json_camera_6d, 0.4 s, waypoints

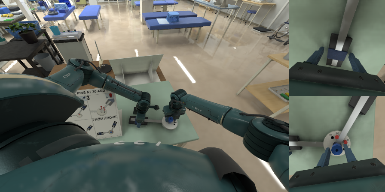R 160 141 664, 0 66 75, 98 -13 11, 43. L -33 151 702, -16 64 75, -9 75 -66, 80. Base. Head 31 49. Camera 647, 0 -66 -75
{"right": {"position": [0.160, 0.141, 0.664], "rotation": [-0.174, -0.740, 0.649, 0.985, -0.131, 0.115], "gripper": 0.043}, "left": {"position": [-0.033, 0.151, 0.702], "rotation": [0.983, 0.170, 0.066, -0.085, 0.748, -0.658], "gripper": 0.080}, "base": [0.000, 0.000, 0.000], "head": [0.548, 0.850]}

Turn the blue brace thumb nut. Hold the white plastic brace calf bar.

{"right": {"position": [0.161, 0.140, 0.663], "rotation": [-0.174, -0.740, 0.649, 0.985, -0.131, 0.115], "gripper": 0.021}, "left": {"position": [-0.033, 0.151, 0.701], "rotation": [0.983, 0.172, 0.059, -0.092, 0.748, -0.657], "gripper": 0.048}, "base": [0.000, 0.000, 0.000], "head": [0.547, 0.848]}
